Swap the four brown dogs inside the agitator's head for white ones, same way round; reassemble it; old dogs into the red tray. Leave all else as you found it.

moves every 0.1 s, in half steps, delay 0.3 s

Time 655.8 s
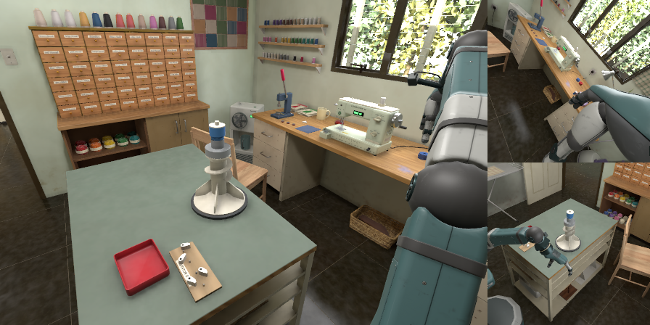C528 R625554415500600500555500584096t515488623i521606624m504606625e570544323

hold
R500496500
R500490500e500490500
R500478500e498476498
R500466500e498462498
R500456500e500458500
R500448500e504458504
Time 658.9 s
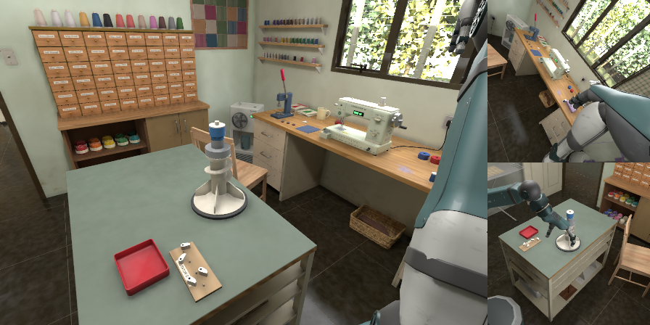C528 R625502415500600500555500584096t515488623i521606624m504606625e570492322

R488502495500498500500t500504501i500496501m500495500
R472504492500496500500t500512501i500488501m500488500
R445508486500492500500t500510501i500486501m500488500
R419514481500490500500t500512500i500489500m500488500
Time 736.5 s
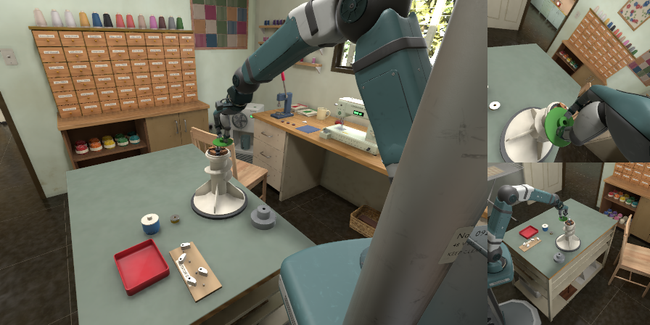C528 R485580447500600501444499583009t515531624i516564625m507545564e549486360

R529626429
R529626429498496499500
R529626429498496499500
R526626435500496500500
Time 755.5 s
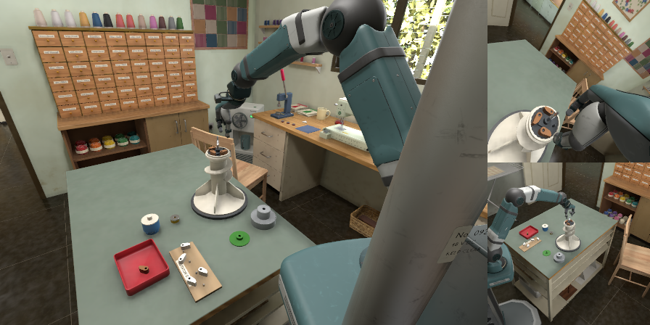C528 R483577465499600498450501587025t515519624i515574625m507544574e544494372

hold
hold
hold
R501508498t500512500i500488500
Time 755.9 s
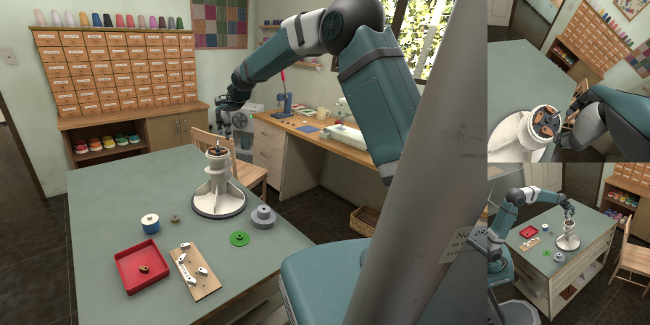C528 R483577465499600499450501587025t515519624i515574625m507544574e544494372

R501520498t501507499i501494499
R501538498t500504500i500496500
R500548500t500504500i500495500
R500550500t500502500i500497500
R502544501t500504500i500495500
R503534499t500506498i501493498
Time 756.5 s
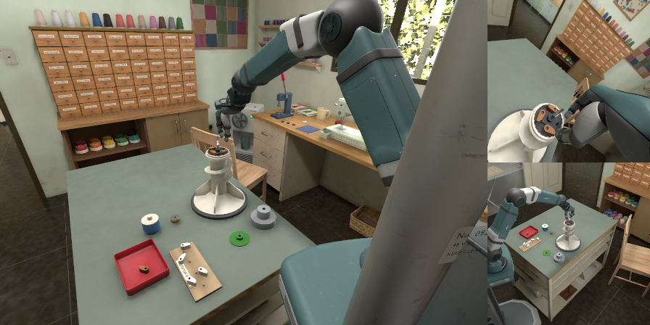C528 R483583464499600498450501587015t515526624i515568625m507544574e543495373

R502524501t501515495i502485495m500500497
R500516500t500503499i501496499m499500500
R500512500t500508498i501493498m500500498
R501508498t501513495i502488495m500500497
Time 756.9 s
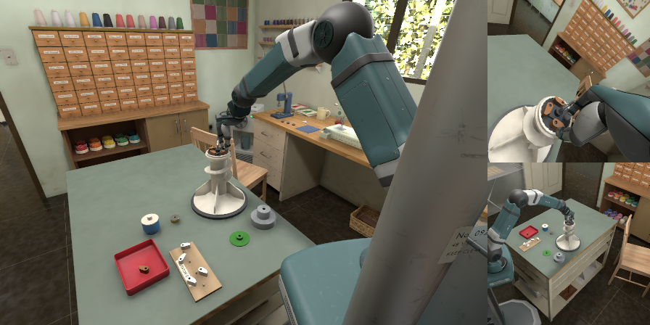C528 R483591465499600499450501587005t516532623i516560624m507544574e542497375

Ri502487495
Rt501508498i502491497m500500497
Rt501503499i501496499m500500497
Rt500500501i500501500m500500497
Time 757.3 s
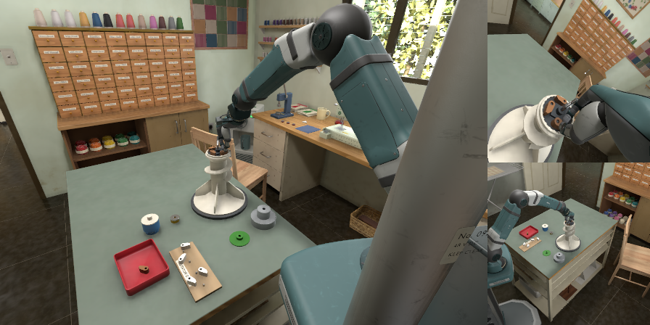C528 R483592465498600499450500587000t516540621i517553622m506544571e542498376

Rt499497501i499503501m500500497
Rt499495502i499504502m500500497
R500510500t500494502i499505502
R500508500t500494502i499506502m500500501
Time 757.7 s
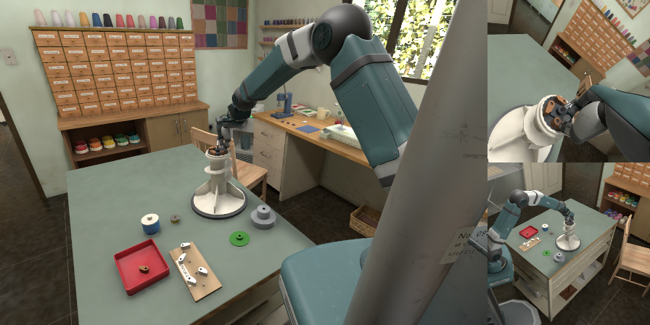C528 R483592465498600499450500587000t516540622i517552622m506544567e542498376

R501498498m500500503
R503484499t499491503i499505501m500500509
R502468501t499490503
R500454500t499495501
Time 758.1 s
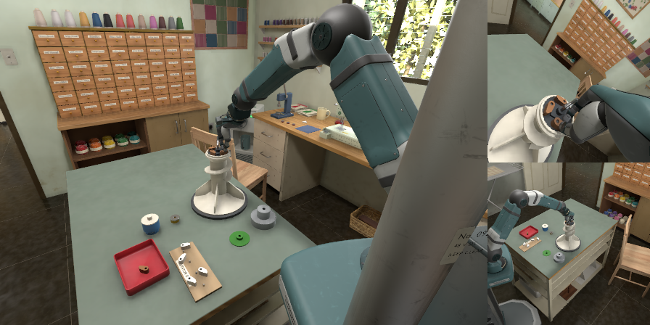C528 R483592465498600499450500587000t516540622i516558625m507544566e542498375

R500452500t500499500
R500454500
R499460502
R499468502
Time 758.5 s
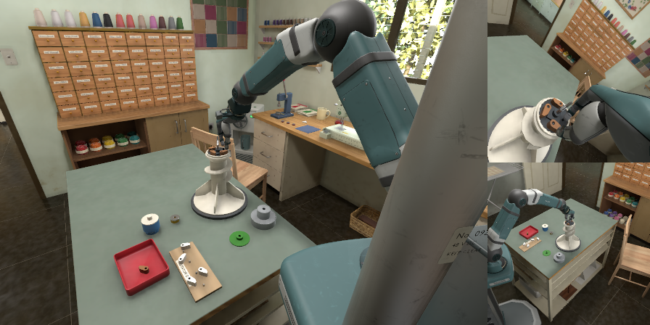C528 R483585465499600499450500587008t515530625i515562625m507544574e543495373

R499482502
hold
hold
hold
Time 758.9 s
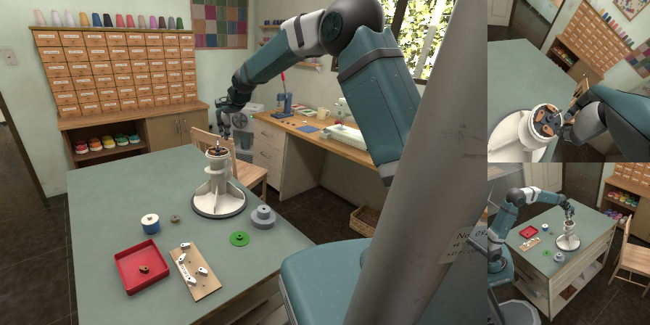C528 R483578465499600499450501587007t515531624i515562625m507544574e544494372

hold
hold
R499500497
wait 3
R501512498
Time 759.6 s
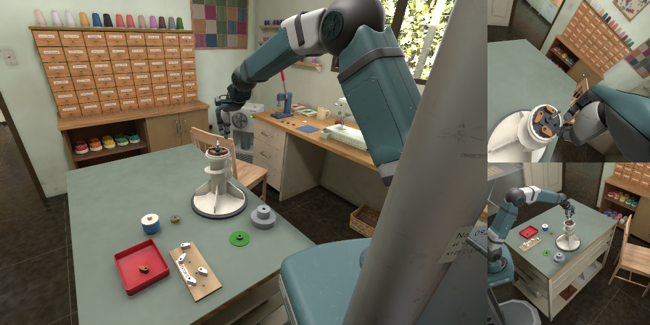C528 R483577465499600499450501587007t515531624i515562625m507544574e544494371

R502526496
R502548496
R501560498
R500556500
R500540500
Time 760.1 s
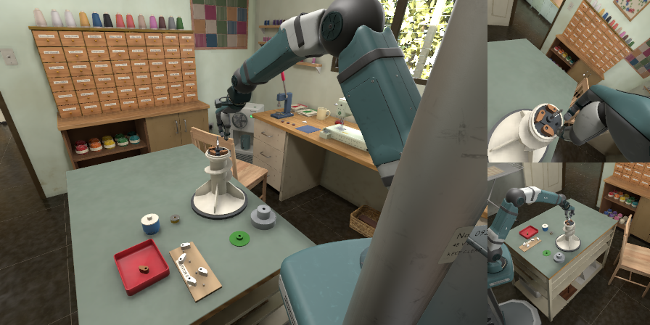C528 R483581464499600499450501587007t515531624i515562625m507544574e543495372

R500528500
R500520500
R500512500
R502504501
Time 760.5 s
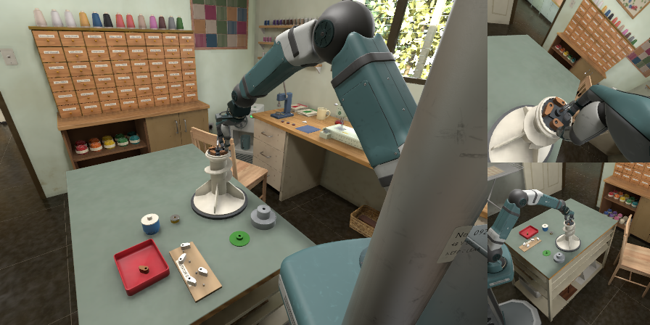C528 R483591464499600498450501587007t515531624i515562625m507544574e542497375

hold
R501500498
hold
hold
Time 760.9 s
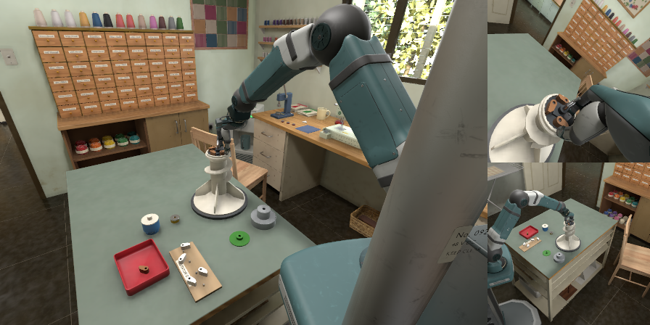C528 R483593464499600499450501587007t515531624i515562625m507544574e541498376

R500500500
hold
Rt500506500i500495500
hold
Rt500506500i501494500
Rt500501499i500497499
Rt501504498i501495498m500500498
Rm500500497
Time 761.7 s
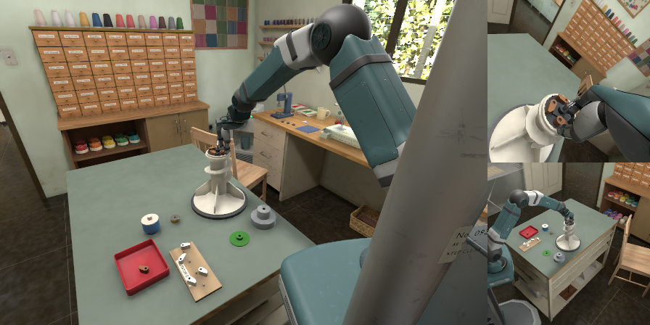C528 R483593464498600498450501587002t515535625i515560626m507544574e541498376

Rt501506499i501495499
Rm500500497
R500498500
R500492500t500505499m500500497
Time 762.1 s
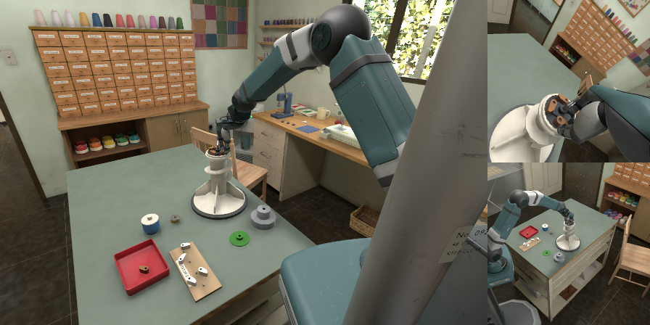C528 R483593464498600498450501587002t515535624i516559625m507544572e541498376

R500484500
R500474500
R500466500
R500450500
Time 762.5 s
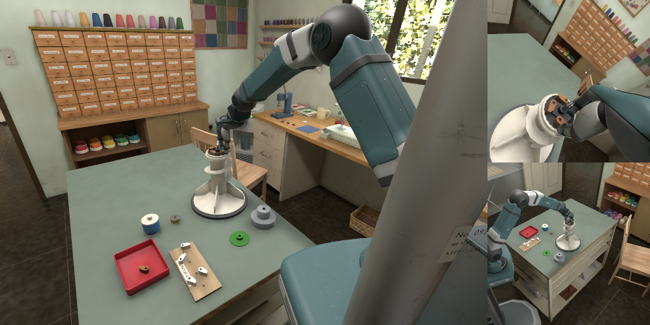C528 R483592464499600498450501587002t515535625i516559626m507544569e542497375

R500434500
R502438501
R502456501
R502478501
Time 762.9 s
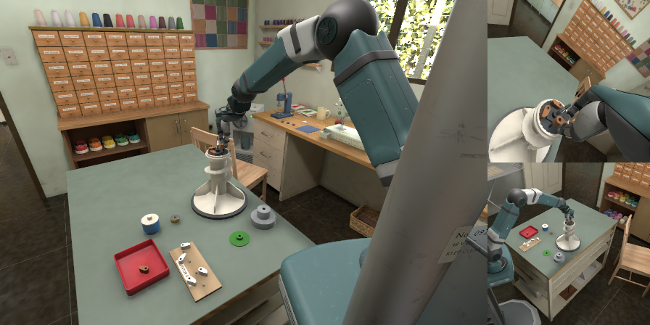C528 R483582464498600499450500587002t515535625i516559626m507544568e543494372

hold
hold
R500500500
hold
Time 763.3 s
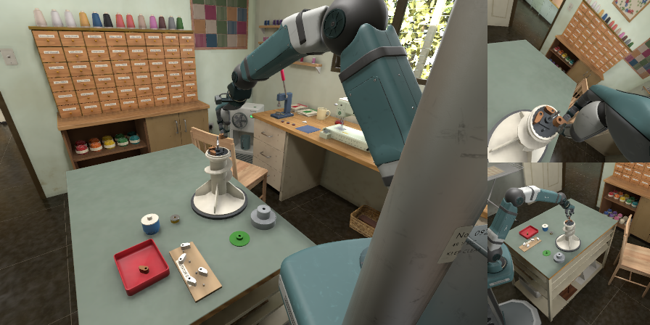C528 R483576464499600499450500587002t515535625i516559626m507544568e545493371

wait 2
R495506491
R485514480501496503500
R468528461505492503500
R454540443506488505500
R441554424508484506500
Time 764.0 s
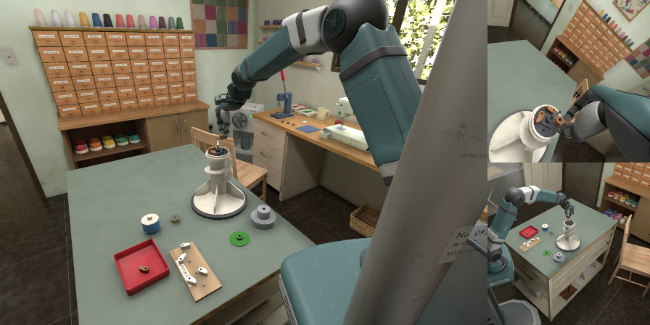C528 R482577462498600499450500586002t515535625i516559626m507544568e544493370

R431562412508480506500
R425566405510478507500
R422568402509478509500
R425568401507478508500
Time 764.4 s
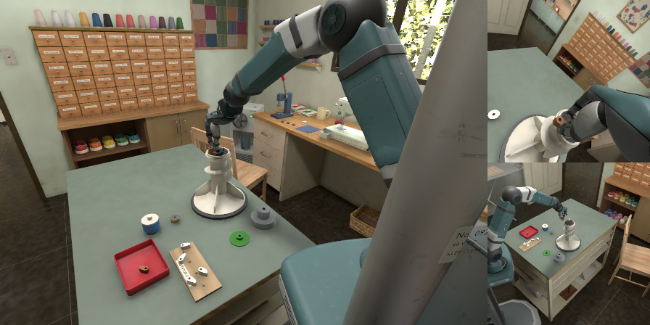C528 R471588449494600504441494580002t515535625i516559626m507544568e541492366

R425568401507478508500
R422570402507478510500
R421570401507478510500
R421570399507478510500t501505498
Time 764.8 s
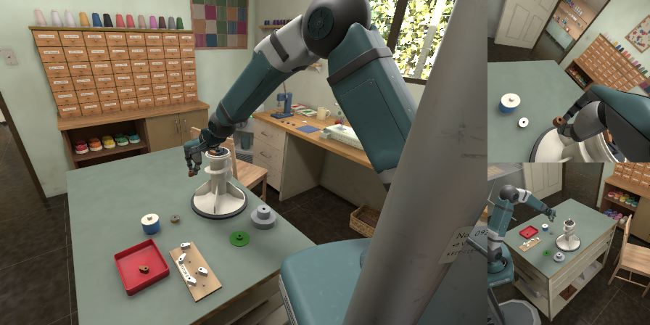C528 R455602429488599509429485569002t515535625i516559626m507544568e532494363

R423568400507476512500
R425568401506478511500
R425570405506478511500
R434580418505482509500
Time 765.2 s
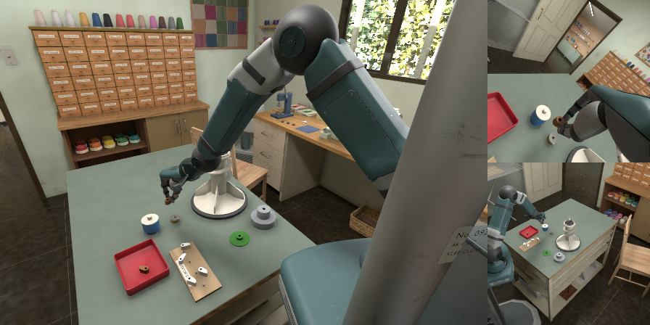C528 R440616410480597511420477556001t515535624i516559626m507544568e520502361

R451590435503486508500
R470586460502492505500
R487574481
R496558494
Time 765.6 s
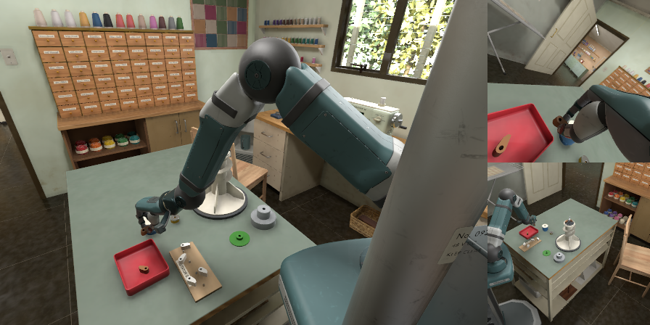C528 R426632394472595511415470544001t515535624i516559626m507544568e507514359

R499546497
R499536497500500500500
R500530500
R500518500
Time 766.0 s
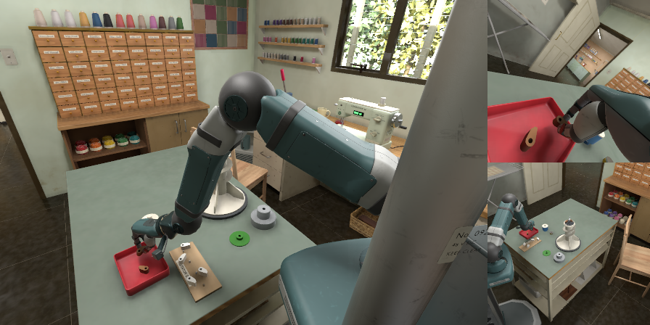C528 R425645391471595511415469543001t515535624i516559626m507544568e501525360

hold
hold
R502498501
hold
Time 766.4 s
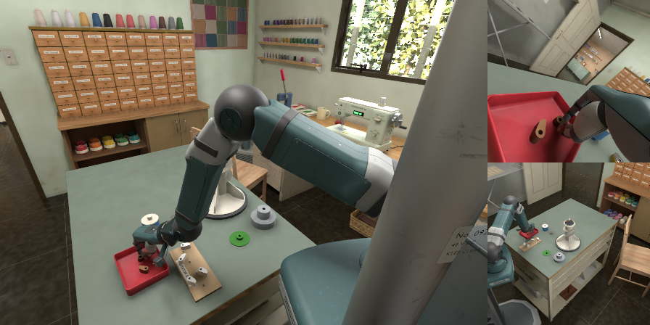C528 R424649391471595511415469543001t515535624i516559626m507544568e500528361

hold
Rt500502500i500497499
Rt501500500i500499500
Rt500498500i500502500
Rt500496500i500505500
hold
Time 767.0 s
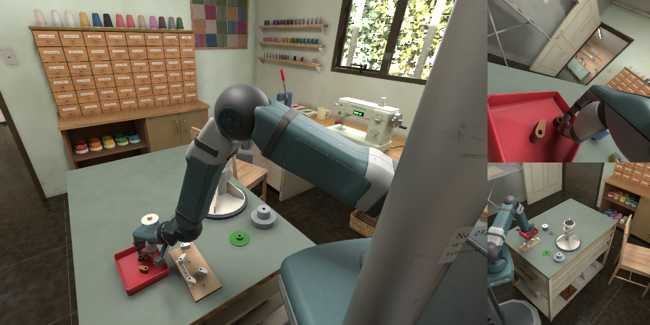C528 R425649391471595511415469543002t515535624i516559626m507544568e500528361

Rt500498500i500504500m500500501
Ri499502500m500500502
Ri499500500
R500494500t500499500m500500502
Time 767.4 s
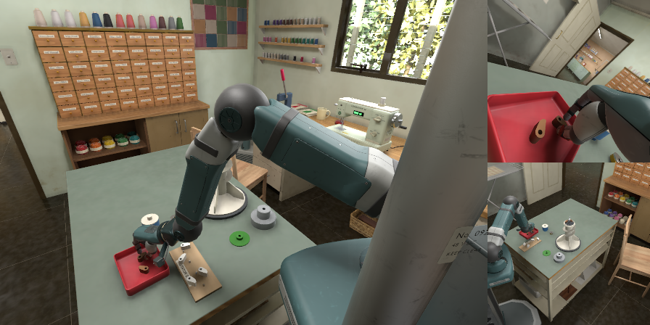C528 R425649391471595511415469543008t515531625i516563626m507544568e500528361

R500484500m500500502
R501470498
R501460498m499500502
R504456500m499500502
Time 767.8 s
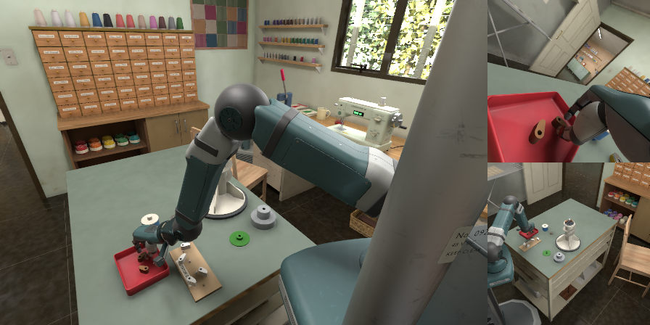C528 R425648391471595511415469543009t515530624i515564626m507544571e500527360

R513456501499502497500
R533468505495502491500m500500502
R559486506494504484500i500500499
R583502508491506478500
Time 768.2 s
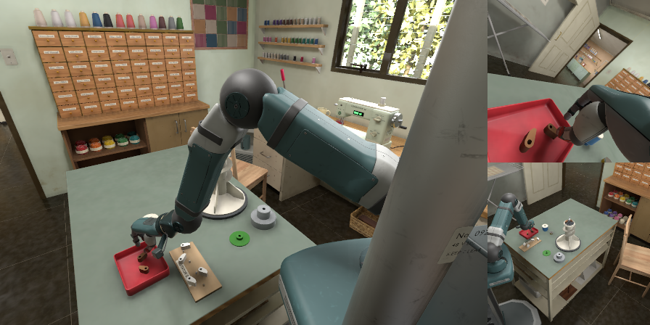C528 R426639391472595511415470543009t515530624i515564626m506544573e504520359

R600512509489508473500
R600514509487508472500
R587512508488508474500
R565510506491506482500
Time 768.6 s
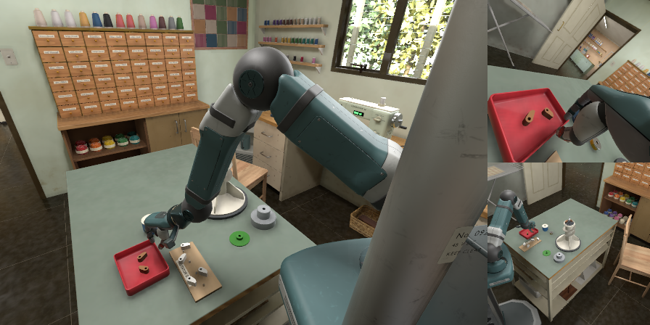C528 R442639392486599506414485548009t515530624i515563625m506544574e510512360

R542510504494504489500
R522506504
hold
R503502504
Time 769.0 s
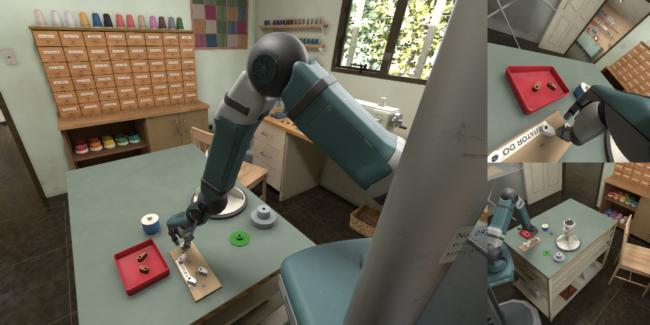C528 R456641393499600500415499552009t515530624i515563625m506544575e514508362

hold
hold
R500498500
hold
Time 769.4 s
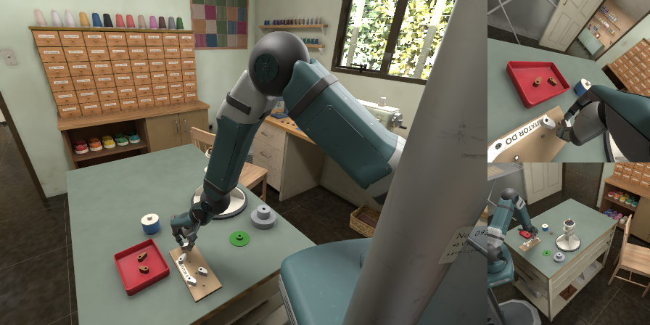C528 R457642393500600500415500553009t515530624i515563625m506544575e514508363

hold
hold
R496504494
R493510488498498499500
R489512481500496500500
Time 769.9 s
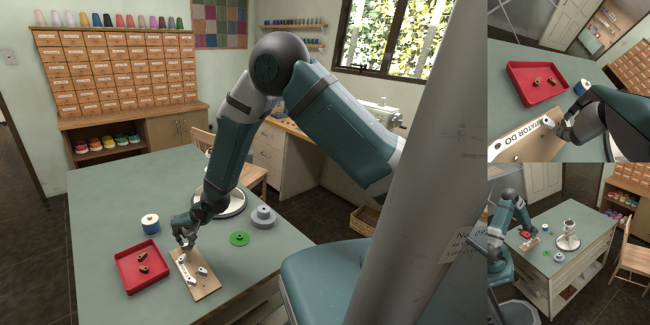C528 R457641393500600500415500553009t515530624i515563625m506544575e514508363

R490512484500494500500
R494512489
R499514497
R500516500500500500500
